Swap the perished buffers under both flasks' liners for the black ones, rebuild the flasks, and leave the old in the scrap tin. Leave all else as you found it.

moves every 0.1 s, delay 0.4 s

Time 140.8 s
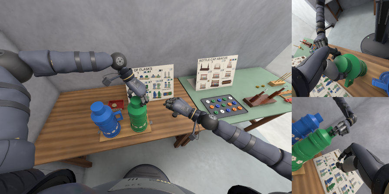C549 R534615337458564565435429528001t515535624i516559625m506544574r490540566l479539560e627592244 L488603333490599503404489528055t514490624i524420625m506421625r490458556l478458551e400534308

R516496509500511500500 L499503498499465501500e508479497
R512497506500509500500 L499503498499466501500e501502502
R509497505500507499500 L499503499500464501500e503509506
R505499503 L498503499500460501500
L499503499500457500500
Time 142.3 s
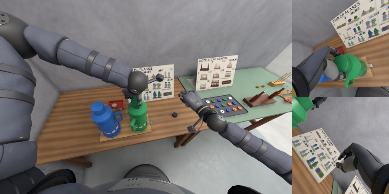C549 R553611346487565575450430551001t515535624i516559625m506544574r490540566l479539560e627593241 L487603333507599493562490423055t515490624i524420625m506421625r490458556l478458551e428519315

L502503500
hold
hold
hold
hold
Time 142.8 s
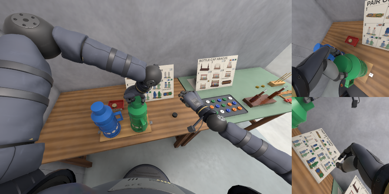C549 R553611346487565575450430551001t515535624i516559625m506544574r490540566l479539560e627593241 L487603333509600497592490463055t516490624i524420625m506421625r490458556l478458551e434521317

R501501502
hold
hold
Lt504458490i498520496
Lt502479498i499510499m500509498
L502501500t500501500i500500501m500500501
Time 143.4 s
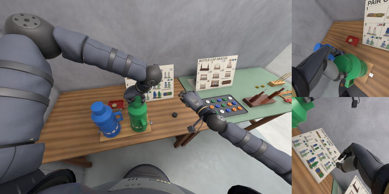C549 R553611347487565575450430551001t515535624i516559625m506544574r490540566l479539560e627593241 L487603333509600497593490463055t516490624i524420625m506421625r490458556l478458551e434521317

Lt500501500i500498500m500499500
L501500501t500502500i500498500m500498500
R500500500 Lt500503500i500497500m500497500
L501499500500502499500t500507500i500492500m500492500r500501502l500501502
L501499500500513500500t500504500i500491500m501491500r500501504l501502503
L500499500500528500500t500501500i500496500l501502505
L500500500500543500500t500498500i500501500m501500500r500501506l500501504
L500500500500553500500t500497500m500502500e469495491
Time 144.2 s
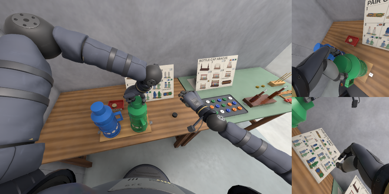C549 R553611347487565575450430551001t515535624i516559625m506544574r490540566l479539560e627593241 L487603333509599496592490463063t515494624i524416625m506417625r490458556l478458551e434521317

L500500500500557499500r500501505l500500502
L500500500500558499500r500500502e456502486
L500500500500559500500r500500501l501500502
L501500500500558500500r500500501e458507483
L501500500500552499500e467503483
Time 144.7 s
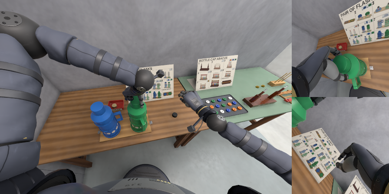C549 R552611347487565575450430551001t515535624i516559625m506544574r490540566l479539560e627593241 L487603333505599491555489417071t515497624i524411625m507410625r490460563l478460557e425519314

L500499500500545499500l500501501e475499485
L500499500500541499500
L501500500500538499500
L501501500500537499500
L500500500500536499500e488530503
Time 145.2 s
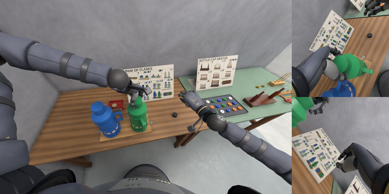C549 R553611347487565575450430551001t515535624i516559625m506544574r490540566l479539560e627593241 L488603333494599490454489412070t516495624i524411625m506411625r490460566l479460559e404521306

L500500500500538500500e487547507
L499500500500541500500
L499500500500543500500
L500500499500548500500
L501501499500552500500
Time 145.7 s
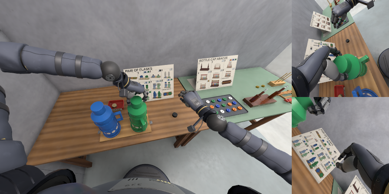C549 R552611347487565575450430551001t515535624i516559625m506544574r490540566l479539560e627593241 L488602333490599496407490464070t516495624i524411625m506411625r490460566l478461560e397528304

L500500499500556500500
L499500500500558500500e537508520
L499501500500559500500
L500500500500559500500e540501516
L500500499501559501500
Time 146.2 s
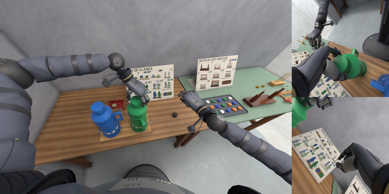C549 R553611347487565575450430551001t515535624i516559625m506544574r490540566l479539560e627593241 L487602333491599505412489546070t516495624i524411625m506411625r490460566l478461560e401544311

L499500500501558501500e534492509
L499500501501550501500e528481505
L499500501501539501500e523473502
L499500500501523501500
hold
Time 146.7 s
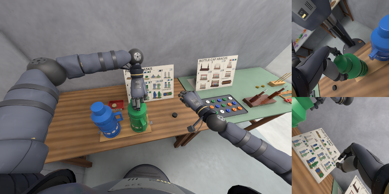C549 R552611347487565575450430551001t515535624i516559625m506544574r490540566l479539560e627593240 L487603332503599510512490599070t516495624i524411625m506411625r490460566l478461560e424546321

hold
hold
Lt499496500i500504500m500503500
Lt499488500i500512500m500512500
Lt500498500i500503500m500505500
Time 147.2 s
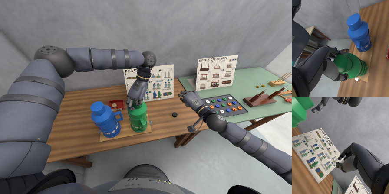C549 R552611347487565575450430551001t515535624i516559625m506544574r490540566l479539560e627593241 L487602333506599508557490582070t516495624i524411625m506411625r490460566l478461560e430539321

L500500500500498500500t501494500i500502500r500500499l500500499
L500501501500487500500t501484499i499505500m500504499r500500497l501499498e496498499
L500502501500473500500t501475497i499511499m500510498l501499497
L500503500500457500500i499512499m500511498r500500497e480503496
L501504499500446500500t503476496i499515499m500514498r500500497l501500498
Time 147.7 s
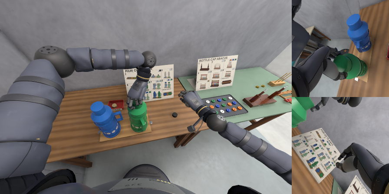C549 R552611347487565575450430551001t515535624i516559625m506544574r490540566l479539560e627593241 L487602333506599509556490582059t515491624i524416625m506417625r490460566l478461560e430539321

L501503500500442500500r500500497l500500498e466500490
L501503500500441499500t503475496i498514499r500500497l500500498
L500503501500441499500m499512498r500500497l500500498e461496484
L500503501500441500500
L500504501500442500500m500511498r500499497l500499498e467487480
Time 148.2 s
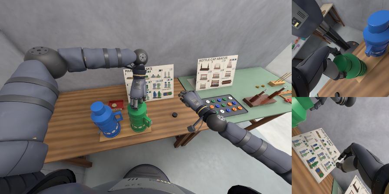C549 R552611347487565575450430551001t515535624i516559625m506544574r490540566l479539560e627593241 L487603333500599511500489599056t514488624i525417625m507417625r490460562l479460556e422540320

L500503501500444500500e474480480
L500503500500450500500
L501504500501456499500t504474495r499499499l500499499e494471486
L501504500501460500500e505461488
L500503500500465500500e515457490
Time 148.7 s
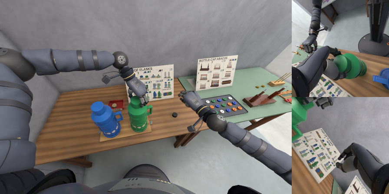C549 R553611347487565575450430551001t515535624i516559625m506544574r490540566l479539560e627593241 L487603333490599505412489545056t514488624i524418625m506418625r490460558l479460553e404535311

L500503500500468500500i498512499r500498499
L500503500500470500500e513479496
L500504499500470501500e501503502
L499504500499465501500e495521509
L499504500500460500500e495531514
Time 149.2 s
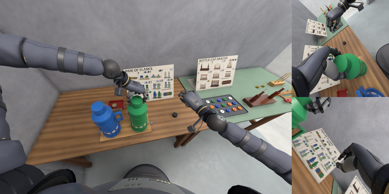C549 R553611347487565575450430551001t515535624i516559625m506544574r490540566l479539560e627593241 L488603333490599497406490467056t515489624i524418625m506418625r490459556l478458551e402518303

L499504500500455500500e504532518
L500503500500448501500
L501503500500443501500
L501503500500441501500e546497520
L500503500499441501500
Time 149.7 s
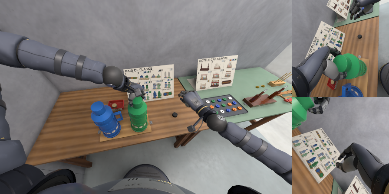C549 R553611347487565575449430551001t515535624i516559625m506544574r490540566l479539560e627593241 L487602333495599491444490418056t514489624i524418625m506418625r490457556l478458551e403519305

L500504500499441501500e545500514
L500503499499444501500e541497509
L500503499499452501500
L501503500499465501500
L501503500499482501500
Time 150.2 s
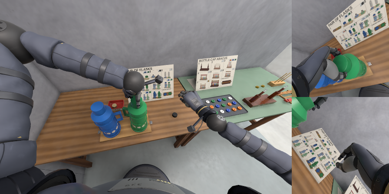C549 R552611347487565575450430551001t515535624i516559625m506544574r490540566l479539560e627593241 L487603333507599491552489415056t514489624i524418625m506418625r490457556l478458551e424522316

hold
hold
hold
Lt503483498i499509499m500507499
L500502501t501496500i500502500m500502500
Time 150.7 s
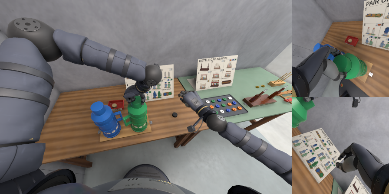C549 R552611347487565575450430551001t515535624i516559625m506544574r490540566l479539560e627593241 L487602333509599496592490463056t514488624i524417625m506418625r490457556l478458551e433523317

L500501501t500501500i500499500m500499500
L500501501500502499500t500502500i500498500m500498500
L501500501500514499500t500503500i500497500m500497500
L501499500500528500500t500506500i500495500m500495500r500501501l500500501e490492495
L500499500500542500500t501505500i500497500m500495500r500502504
L500498500500553500500t501502500m500498500r500501503l501502505
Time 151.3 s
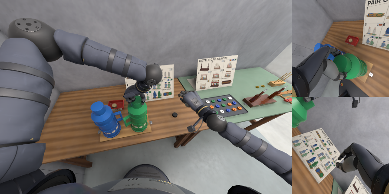C549 R553611347487565575450430551001t515535624i516559625m506544574r490540566l479539560e627593241 L487602333509599496592490463060t514490624i524416625m506416625r490457556l478458551e433523317

L500499500500558500500r500501506l500501503e461499489
L500500500500559499500r500501505
L500500500500559499500r500500504l500500502e454505483
L500500500501558499500r500500502
L501499500501552499500r500500502e467504483
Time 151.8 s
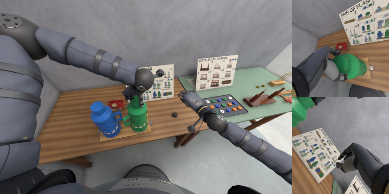C549 R552611347487565575450430551001t515535624i516559625m506544574r490540566l479539560e627593241 L487602333506599491555489418070t515496624i524412625m506411625r490459559l478459553e424521315

L501500499500546500500l500500502
L501499500500543499500e485503490
L500500500500540499500
L500500501500537499500l501500501
L500500500500537499500e490528503
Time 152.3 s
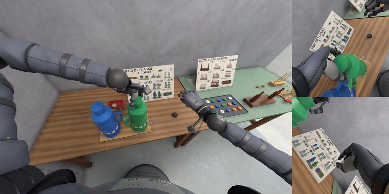C549 R553611347487565575450430551001t515535624i516559625m506544574r490540566l479539560e627593241 L487602333495599491454489412069t515495624i524412625m506411625r490459565l478460557e403523306

L500500500500539500500l501501501e491546508
L499500500500541500500e498546510
L499500500500544500500
L500500499500550500500
L501500499500555500500
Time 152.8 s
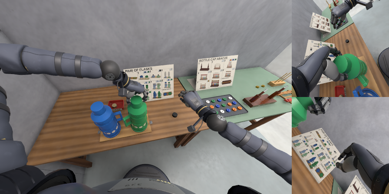C549 R553611347487565575450430551001t515535624i516559625m506544574r490540566l479539560e627593241 L487602333490599498404490473069t515495624i524412625m506411625r490459566l479460559e395535305

L501501499500558500500e535510521
L500501500500559500500
L499500500500559500500e541500518
L499500500500559501500
L499500500501559501500e538496512
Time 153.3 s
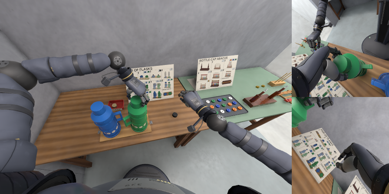C549 R553611347487565575450430551001t515535624i516559625m506544574r490540566l479539560e627593241 L487602333491599506415489551069t515495624i524412625m506411625r490459566l479461560e402546312

L500500500501556501500e533486508
L499500500501547501500e527474504
L499500501501535501500e518477501
L499500501501518501500
hold
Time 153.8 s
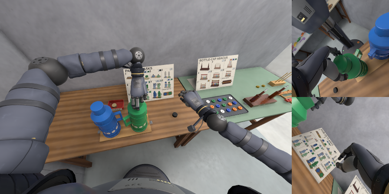C549 R553610347487565575450430551001t515535624i516559625m506544574r490540566l479539560e627592241 L487601332502600510507490599069t515495624i524412625m506411625r490459566l479461560e422547320

hold
L499500500500500500500
hold
Lt500493500i499506500m500506500
Lt500488500i499511500m500512500
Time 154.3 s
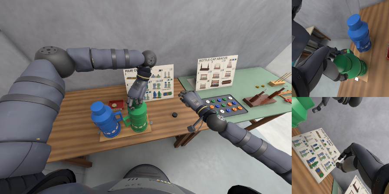C549 R552611347487565575450430551001t515535624i516559625m506544574r490540566l479539560e627593241 L487602333506599508556490582069t515495624i524412625m506411625r490459566l479461560e430540321

Lt500496500i500501500m500501500
Lt501492500i500502500m500501500r500500499l500500499
L500500500500496500500t501483499i499507500m500505499r500500497l500500497
L500501500500484500500t502476497i499512499m500511498
L500503500500469500500t502478497i499512499r500500497l501500497e488502498
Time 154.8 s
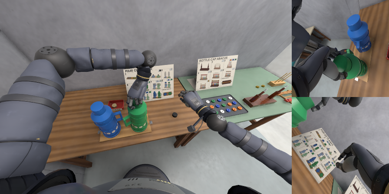C549 R553611347487565575450430551001t515535624i516559625m506544574r490540566l479539560e627593241 L487602333506599508557490582059t515490624i524416626m506416625r490459566l479461560e430540321

L500503500500455500500t503476496i499515499m500513498r500500497
L500504500500445500500l501499498e471502493
L501504500500441500500t503475496r500500497l500499498e464501489
L501504501500441500500l500500498e461499486
L500504501500441500500r500499497l500500498e460497483
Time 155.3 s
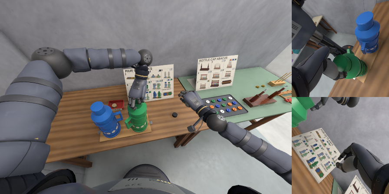C549 R552611347487565575450430551001t515535624i516559625m506544574r490540566l479539560e627593241 L487602333503599510527490596056t514488624i524416625m506417625r490460562l479461556e427540321

L500504501500441500500e461492480
L500504501501442499500e466487479
L500504501501444499500m500511498r499499499l500499499e474481480
L500504500500451500500e484475483
L500504500500457500500e495468486
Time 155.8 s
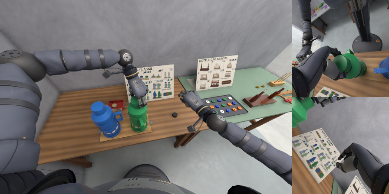C549 R553611347487565575450430551001t515535624i516559625m506544574r490540566l479539560e627593241 L487602333492599507428489568056t515488624i524417626m506418625r490459558l479460553e410539315

L500504501500461500500r500499499l500499499e505464489
L500504500500464500500e511463491
L500504500500467500500e512473495
L500504500500468500500e505491499
L500504500500466500500e499512505
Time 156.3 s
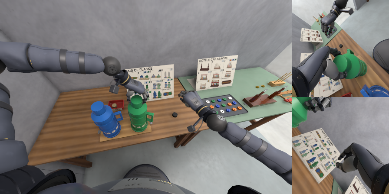C549 R553611347487565575450430551001t515535624i516559625m506544574r490540566l479539560e627593241 L488602333490599498402490483056t514489624i524418626m506418625r490458557l478459552e399527305

L499504501500461501500t505473495e502517510
L499504501500457501500e513507512
L500504500500451501500e527497515
L501504500500445500500e538493517
L500504500500442500500e545493518
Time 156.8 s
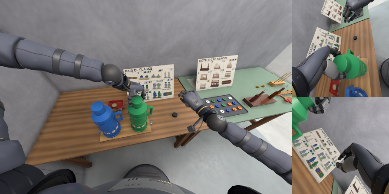C549 R553611347487565575450430551001t515535624i516559625m506544574r490540566l479539560e627593241 L487602333493599492432490428056t513489624i524418626m506418625r490457556l478458551e401518303

L499504500499441501500e548496517
L500504500499441501500e547500515
L500504500499441501500e542504512
L500504500499448501500
L500504500499458501500
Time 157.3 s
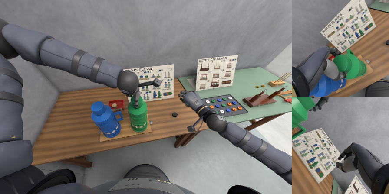C549 R553611347487565575450430551001t515535624i516559625m506544574r490540566l479539560e627593241 L487602333505599490532489406056t514489624i524418626m506418625r490457556l478458551e420517312

L500504500499473501500t505474495i498513498
hold
hold
hold
L500503501t503480498i499510500m500508499
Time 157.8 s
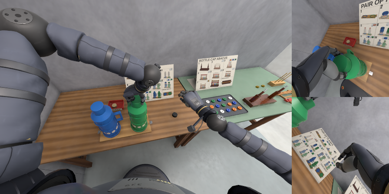C549 R552611347487565575450430551001t515535624i516559625m506544574r490540566l479539560e627593241 L487601333510599496591490459056t514488624i524418626m506418625r490457556l478458551e433519316

L500502501t501493500i500503500m500503500
Lt500501500i500499500m500499500
L501501501500502500500t500502500i500498500m500498500
L501500501500513500500t500503500i500497500m500497500
L500499501500528500500t500503500i500496500m500496500
L500499500500543499500t500505500i500495500m500494500r500500503l501502502e478493493
L500499500500553499500t500503500i500498500m500496500r500501504l500501503
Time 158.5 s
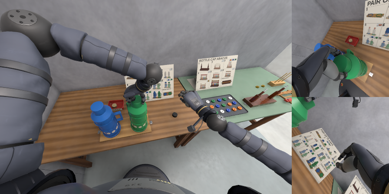C549 R553611347487565575450430551001t515535624i516559625m506544574r490540566l479539560e627593241 L487601333509599496592490463059t515490624i524417625m506417625r490457556l478458551e434519316

L500499500500557500500m501499500r500502507l500502506e461498489
L500500500500558500500l500500504
L501500500500559500500m500501500r500499503l500500502e454507485
L501500500500558499500r500500502l501500502
L500500499500552499500r500500502e466504483
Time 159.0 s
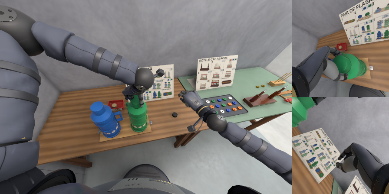C549 R552611347487565575450430551001t515535624i516559625m506544574r490540566l479539560e627593241 L487601333506599491555489417070t515495624i524411625m506410625r490458559l478460553e425517314

L499500499500545499500e478500486
L501499500500541499500r500501501l500500501
L501500501500539499500
L500500501500537499500l500501501
L500500500500536499500e487531503
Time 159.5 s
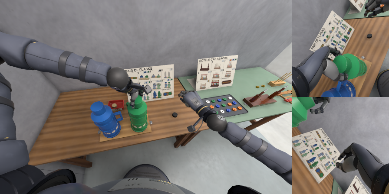C549 R553611347487565575450430551001t515535624i516559625m506544574r490540566l479539560e627593241 L488601332494599490454489412070t515496624i524411625m506411625r490459565l479460558e404520306

L500500499500538500500e488548508
L499501500500541500500e494552510
L499500500500543500500
L500501499500548500500
L501500499500554500500
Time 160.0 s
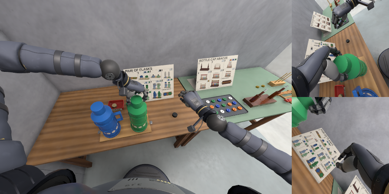C549 R552611347487565575450430551001t515535624i516559625m506544574r490540566l479539560e627593241 L488601333490599496407490464070t515496624i524411625m506411625r490460566l478461559e397527304

L501500499500558500500
L500500500500559500500e538508520
L499501500500559500500
L499500500501559500500e539497515
L499500500501559501500
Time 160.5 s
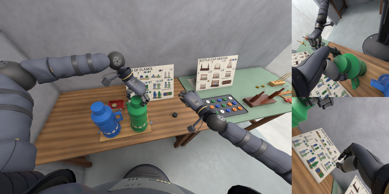C549 R553611347487565575450430551001t515535624i516559625m506544574r490540566l479539560e627593241 L487601333491599505413489547070t515496624i524411625m506411625r490460566l478461560e402546311

L499499500501557501500e535483509
L500500500501549501500e530472505
L499500501501538501500e521477502
L499500500500521501500
hold
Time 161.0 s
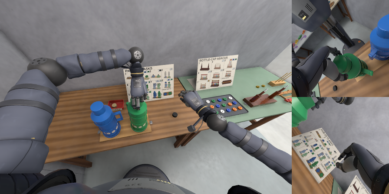C549 R553610347487565575450430551001t515535624i516559625m506544574r490540566l479539560e627592241 L487601332501599510503490599070t515496624i524411625m506411625r490460566l478461560e421547320

L499500501501501500500
hold
hold
Lt500495500i500505500m500504500
Lt500487500i500512500m500512500
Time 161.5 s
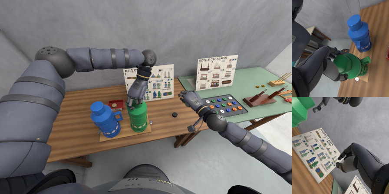C549 R552611347487565575450430551001t515535624i516559625m506544574r490540566l479539560e627593241 L487601332506599508556490582070t515496624i524411625m506411625r490460566l478461560e430540321

Lt500487500i500512500m500512500
L500501500500497500500t500499500i500501500m500499500
L500502500500486500500t501486499i499504500m500504499r500499499l501499499
L500503501500473500500t502473496i499511499m500511497r500500497l501500497
L501503501500458500500t504465493i498517498m500517496l501500497e483503497
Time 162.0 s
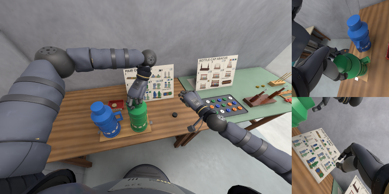C549 R552611347487565575450430551001t515535624i516559625m506544574r490540566l479539560e627593241 L487601333506599509557489582060t515490624i524416625m506416625r490460566l478461560e430540321

L501504500500447500500i498518498r500500497l501500497
L500504500500442500500t504465492i497520497m500519496r500500497e466500490
L500504500500441499500m500518496r500500497l500500498e463497487
L501504501500441499500r500500497l500500498e461497484
L500504501500442500500e463494482
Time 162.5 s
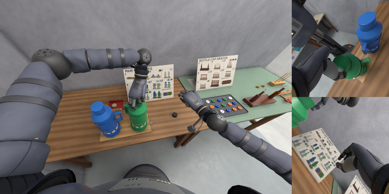C549 R552611347487565575450430551001t515535624i516559625m506544574r490540566l479539560e627593241 L487602333501599511511489599056t514487624i525417625m506417625r490460563l479461557e422541320

L500504501500443500500t504464491r500499497l500499498e465491480
L500504501500444499500e472484480
L500503501500450499500
L500503501500456500500r499499499l500499499e491473486
L500504501500459500500e500466488
